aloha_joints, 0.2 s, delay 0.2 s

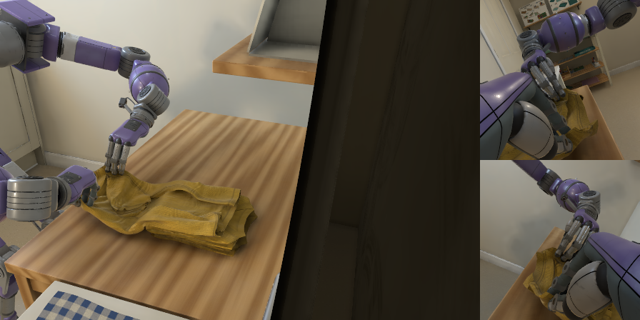R joints 93 37 -51 60 122 -93 -72, 534 -149 68, -27 38 -89, -4 92 40, 0, tips 15 38 125, 22 50 126, 6 50 126, -12 46 122. L joints 101 41 -79 91 126 -44 -48, 512 -7 68, -15 -44 -88, -25 88 -40, 0, tips 15 -37 125, 21 -52 126, 4 -50 127, -13 -47 121. Torso joints 326. Base. Camera 1141 -693 592, -32 81 -49, 92 39 3
[1.769, 0.712, -1.384, 1.596, 2.200, -0.766, -0.834, 0.00, 0.015, -0.037, 0.125, 0.021, -0.052, 0.126, 0.004, -0.050, 0.127, -0.013, -0.047, 0.121, 1.619, 0.643, -0.897, 1.050, 2.133, -1.621, -1.261, 0.00, 0.015, 0.038, 0.125, 0.022, 0.050, 0.126, 0.006, 0.050, 0.126, -0.012, 0.046, 0.122, 0.326, 0.000, 0.000, 0.000]

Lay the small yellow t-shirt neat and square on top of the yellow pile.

[1.793, 0.698, -1.369, 1.505, 2.348, -0.827, -0.786, 0.00, 0.020, -0.076, 0.104, 0.019, -0.029, 0.114, 0.005, -0.035, 0.119, -0.013, -0.047, 0.121, 1.733, 0.527, -0.916, 0.768, 2.166, -1.770, -1.191, 0.00, 0.020, 0.076, 0.104, 0.018, 0.026, 0.113, 0.005, 0.037, 0.118, -0.012, 0.046, 0.122, 0.324, 0.000, 0.000, 0.000]
